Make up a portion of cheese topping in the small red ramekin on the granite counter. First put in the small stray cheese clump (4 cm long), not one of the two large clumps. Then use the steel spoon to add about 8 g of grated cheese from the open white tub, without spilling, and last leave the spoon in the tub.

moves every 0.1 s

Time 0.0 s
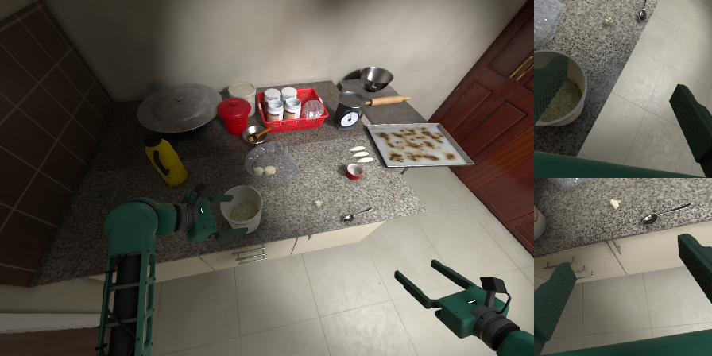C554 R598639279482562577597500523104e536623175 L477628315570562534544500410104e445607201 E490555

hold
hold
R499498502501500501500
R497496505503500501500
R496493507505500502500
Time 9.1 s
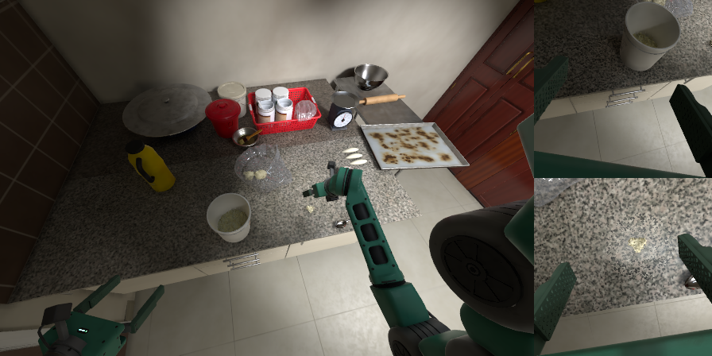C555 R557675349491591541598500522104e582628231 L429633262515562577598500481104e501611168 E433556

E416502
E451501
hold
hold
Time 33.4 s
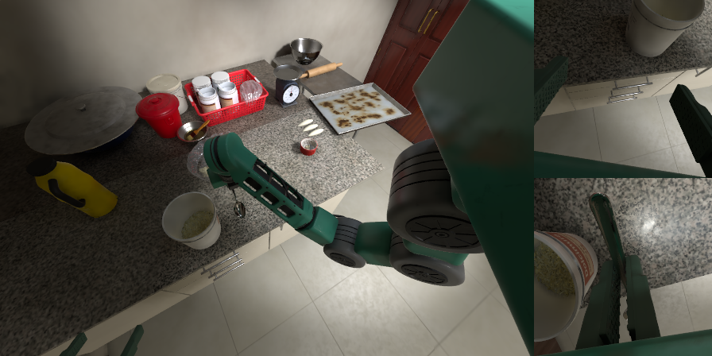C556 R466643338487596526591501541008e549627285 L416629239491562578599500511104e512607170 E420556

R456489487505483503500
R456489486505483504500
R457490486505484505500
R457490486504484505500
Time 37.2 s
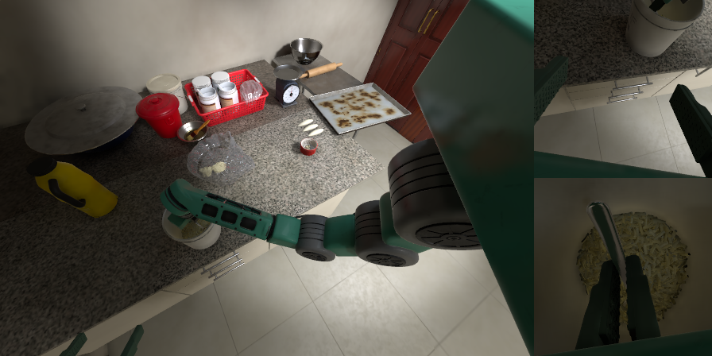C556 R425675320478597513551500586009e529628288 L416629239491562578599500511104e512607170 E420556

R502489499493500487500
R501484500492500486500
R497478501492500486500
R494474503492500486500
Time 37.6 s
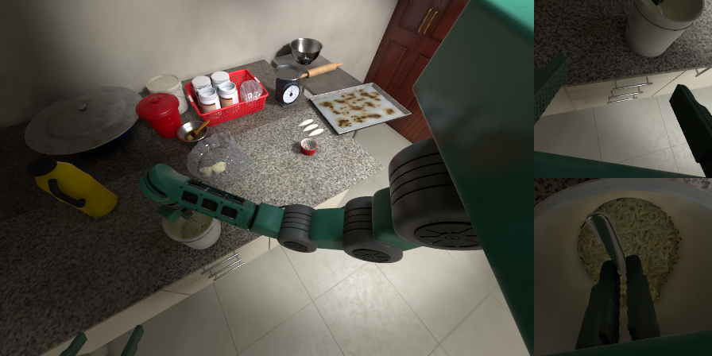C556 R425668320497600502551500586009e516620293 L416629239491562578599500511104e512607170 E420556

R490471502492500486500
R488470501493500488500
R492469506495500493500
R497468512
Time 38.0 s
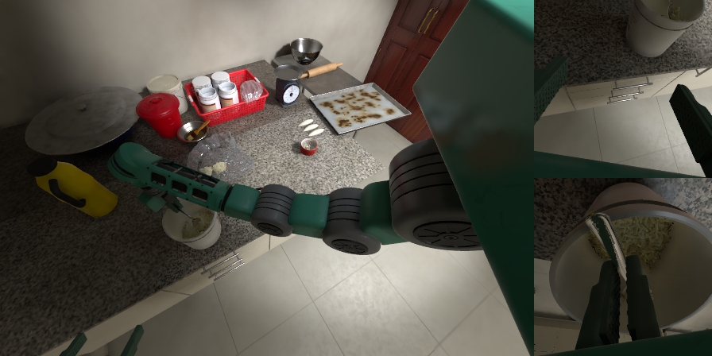C556 R421656321513599492551500586009e502606298 L415629239491562578599500511104e512607170 E420556

R496468506
R490468497
R491474498
R497481504
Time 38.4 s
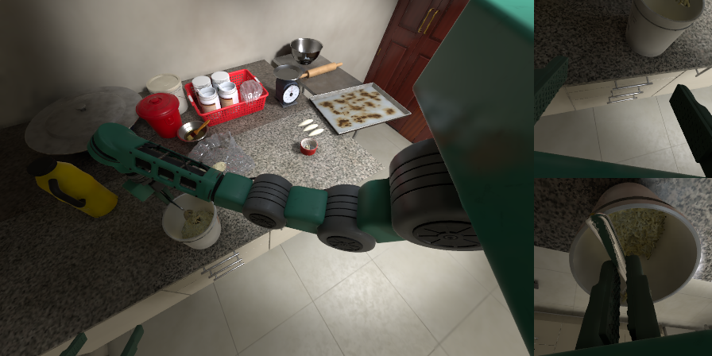C556 R418643322513599491551501586009e498598300 L415629239491562578599500511104e512607170 E420556

R501490505e500488502 Le500501500
Re500493500
hold
hold
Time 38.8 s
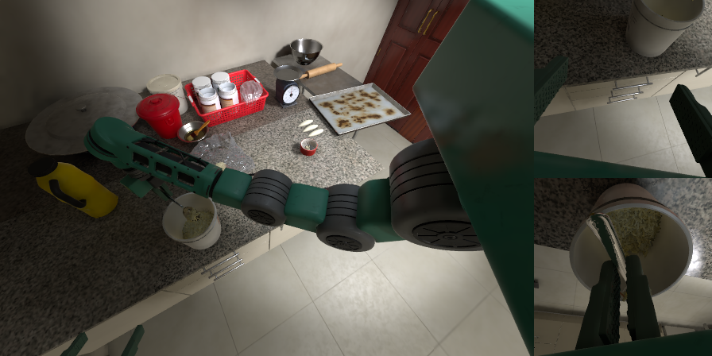C556 R418641324514599491551501586009e498596300 L416630239492562578599500511104e512608170 E420556

hold
hold
hold
R500500501
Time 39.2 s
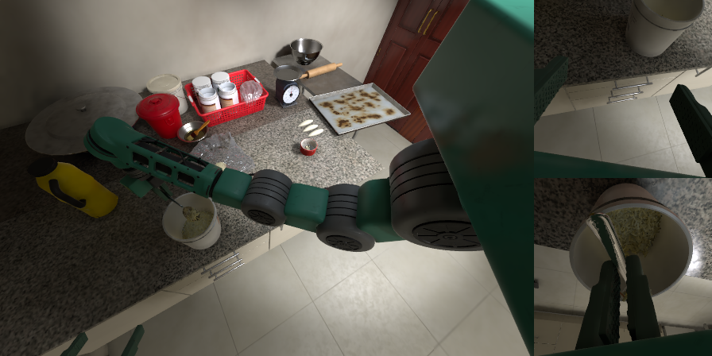C556 R418641324513599491551501586009e498595300 L416630239492562578599500511104e512608170 E420556

hold
hold
hold
hold
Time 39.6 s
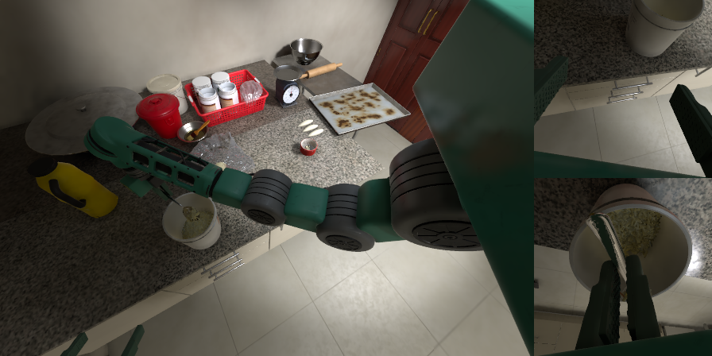C556 R418641324513599491551501586009e498595300 L416630239492562578599500511104e512608170 E420556

hold
hold
hold
hold
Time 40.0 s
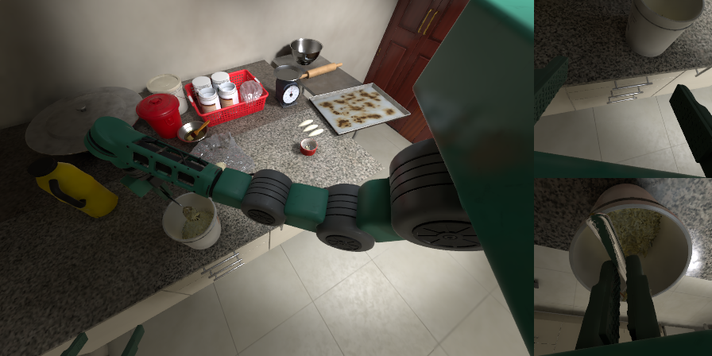C556 R418641324513599491551501586009e498595300 L416630239492562578599500511104e512608170 E420556

hold
hold
hold
hold
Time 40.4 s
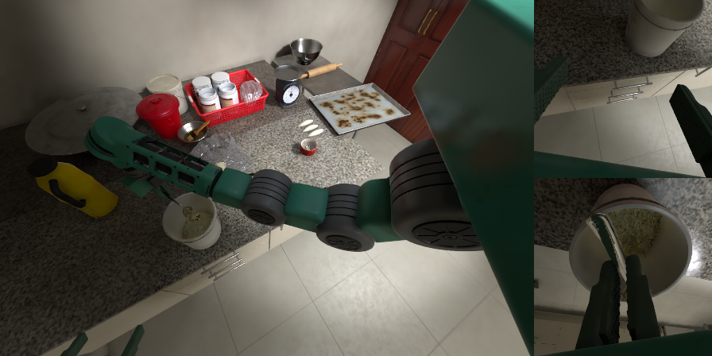C556 R418641324513599491551501586009e498595300 L416630239492562578599500511104e512608170 E420556

hold
hold
hold
hold
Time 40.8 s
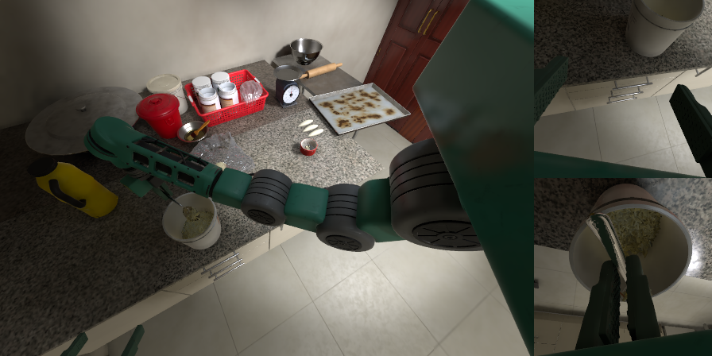C556 R418641324513599491551501586009e498595300 L416630239492562578599500511104e512608170 E420556

hold
hold
hold
hold
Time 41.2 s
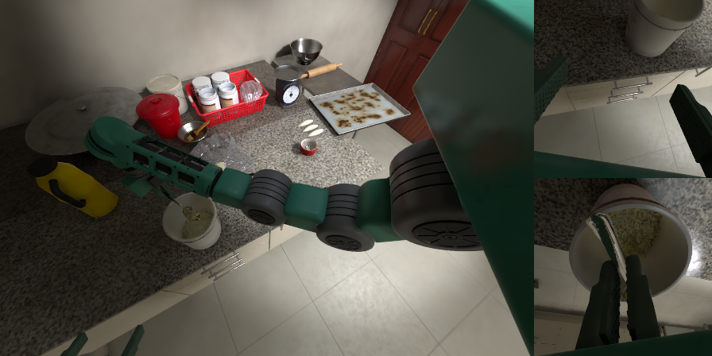C556 R418641324513599491551501586009e498595300 L416630239492562578599500511104e512608170 E420556

hold
hold
hold
hold
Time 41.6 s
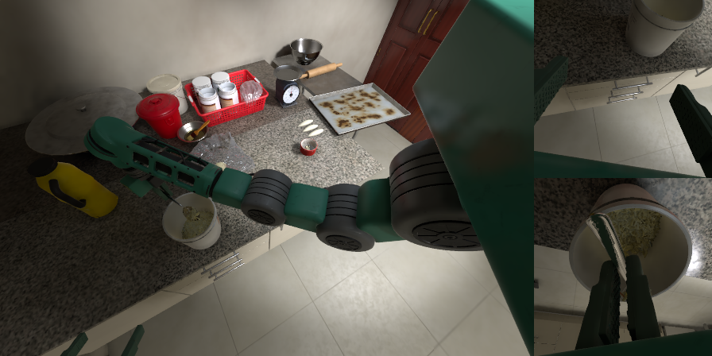C556 R418641324513599491551501586009e498595300 L416630239492562578599500511104e512608170 E420556

hold
hold
hold
hold
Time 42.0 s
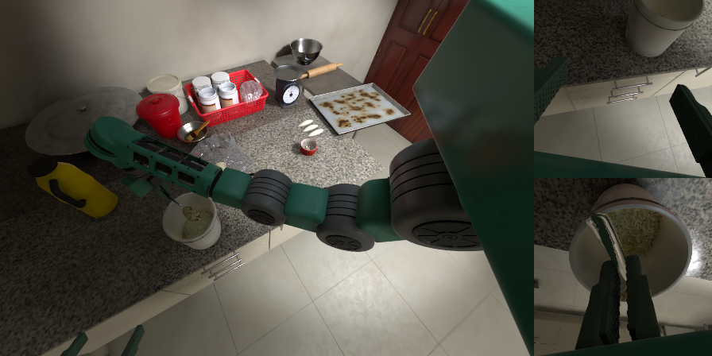C556 R418641324513599491551501586009e498595300 L416630239492562578599500511104e512608170 E420556

hold
hold
hold
hold
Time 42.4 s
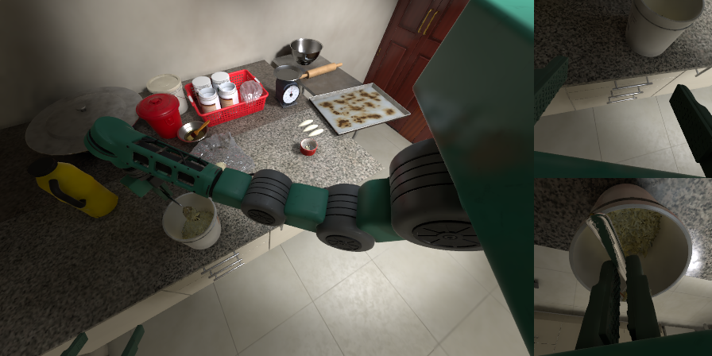C556 R418641324513599491551501586009e498595300 L416630239492562578599500511104e512608170 E420556

hold
hold
hold
hold
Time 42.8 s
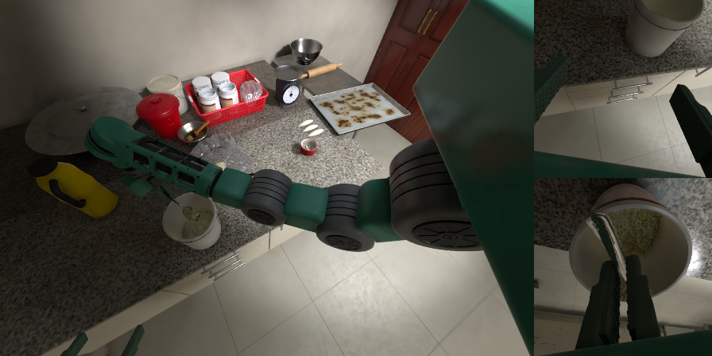C556 R418641324513599491551501586009e498595300 L416630239492562578599500511104e512608170 E420556

hold
hold
hold
hold
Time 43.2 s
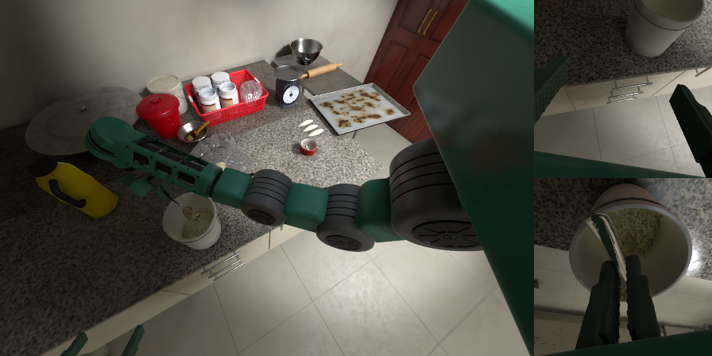C556 R418641324513599491551501586009e498595300 L416630239492562578599500511104e512608170 E420556

hold
hold
hold
hold
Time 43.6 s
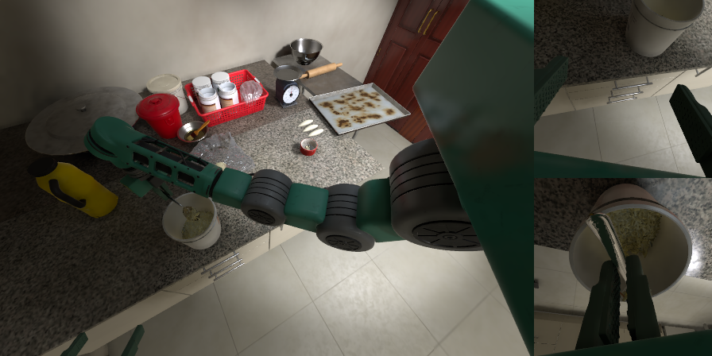C556 R418641324513599491551501586009e498595300 L416630239492562578599500511104e512608170 E420556

hold
hold
hold
hold
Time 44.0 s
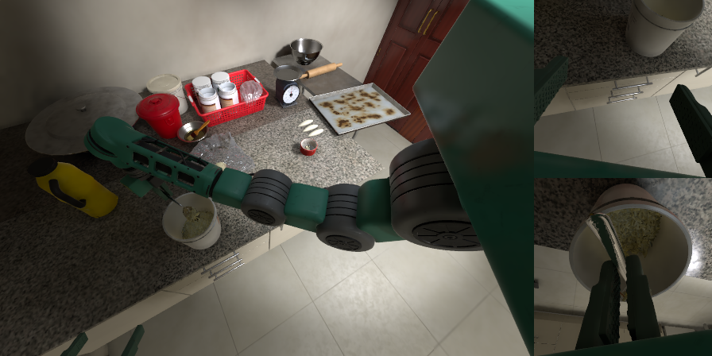C556 R418641324513599491551501586009e498595300 L416630239492562578599500511104e512608170 E420556

hold
hold
hold
hold
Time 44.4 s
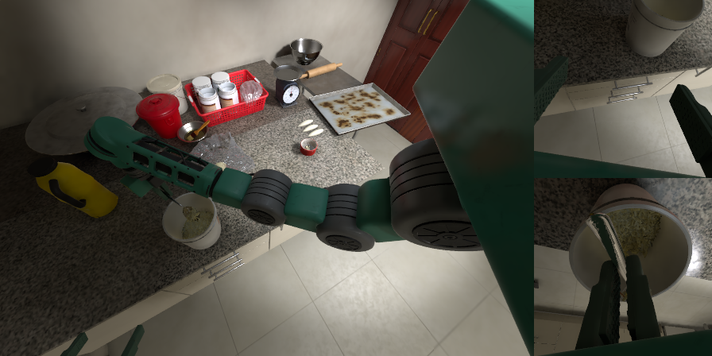C556 R418641324513599491551501586009e498595300 L416630239492562578599500511104e512608170 E420556

hold
hold
hold
hold
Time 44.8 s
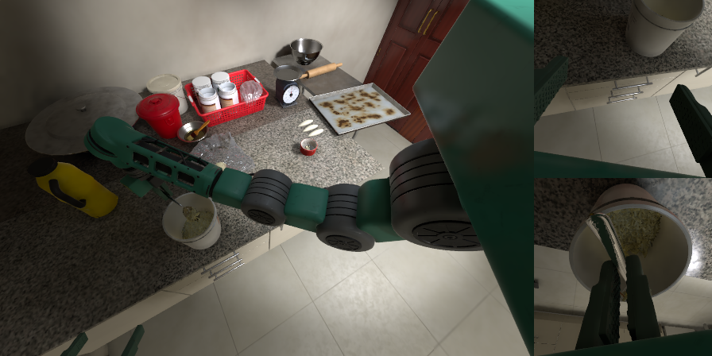C556 R418641324513599491551501586009e498595300 L416630239492562578599500511104e512608170 E420556

hold
hold
hold
hold
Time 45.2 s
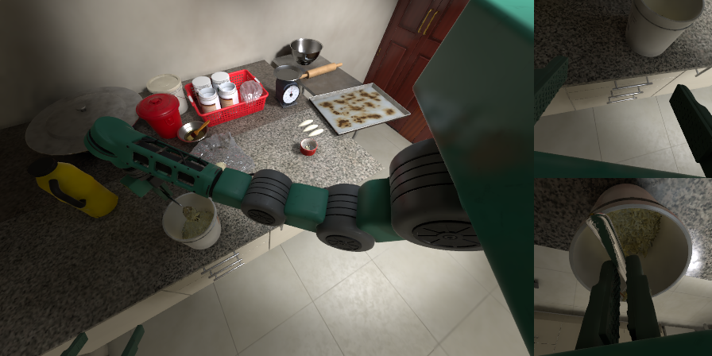C556 R418641324513599491551501586009e498595300 L416630239492562578599500511104e512608170 E420556

hold
hold
hold
hold
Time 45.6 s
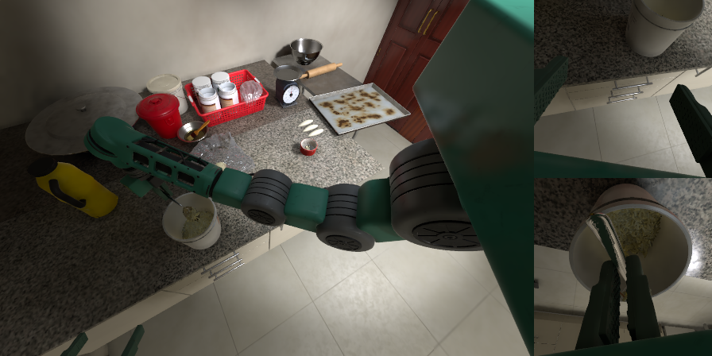C556 R418641324513599491551501586009e498595300 L416630239492562578599500511104e512608170 E420556

hold
hold
hold
hold
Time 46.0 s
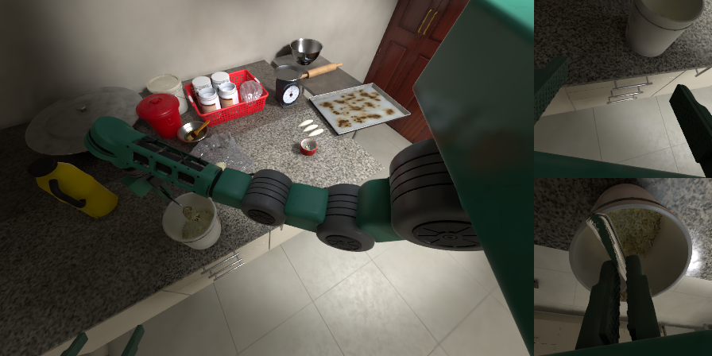C556 R418641324513599491551501586009e498595300 L416630239492562578599500511104e512608170 E420556

hold
hold
hold
hold
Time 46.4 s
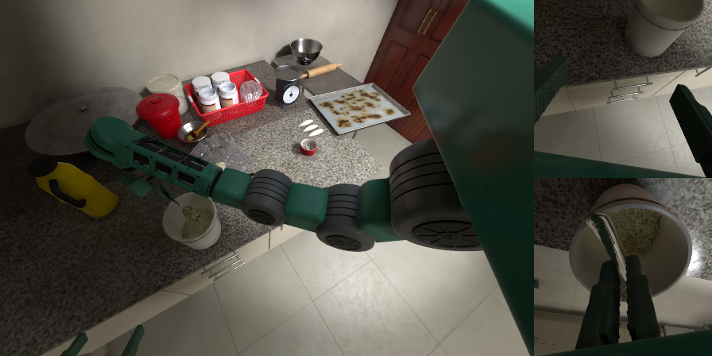C556 R418641324513599491551501586009e498595300 L416630239492562578599500511104e512608170 E420556

hold
hold
hold
hold
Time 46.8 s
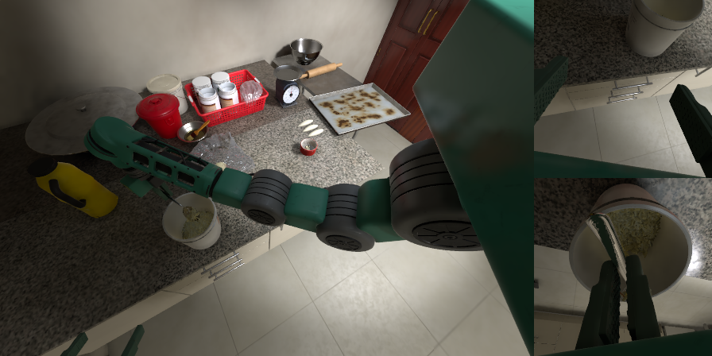C556 R418641324513599491551501586009e498595300 L416630239492562578599500511104e512608170 E420556

hold
hold
hold
hold
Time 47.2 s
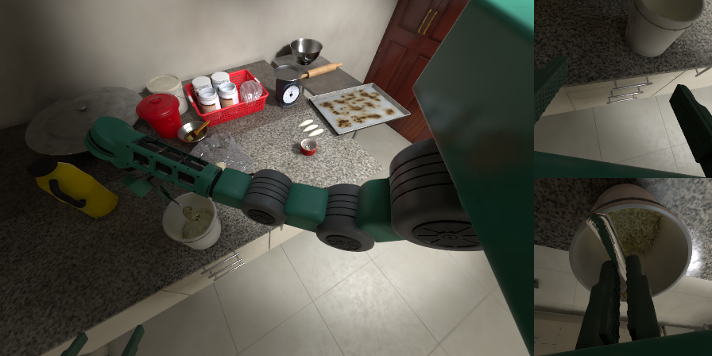C556 R418641324513599491551501586009e498595300 L416630239492562578599500511104e512608170 E420556

hold
hold
hold
hold
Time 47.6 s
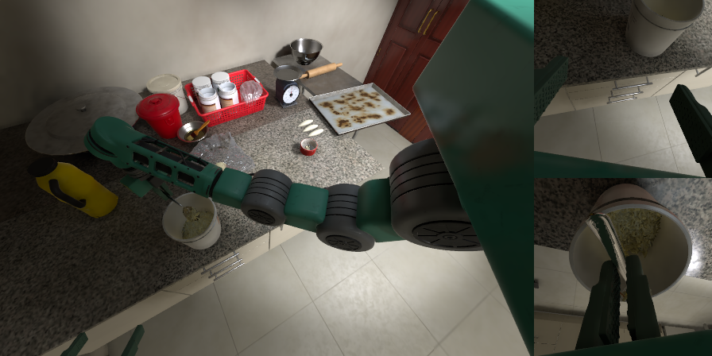C556 R418641324513599491551501586009e498595300 L416630239492562578599500511104e512608170 E420556

hold
hold
hold
hold
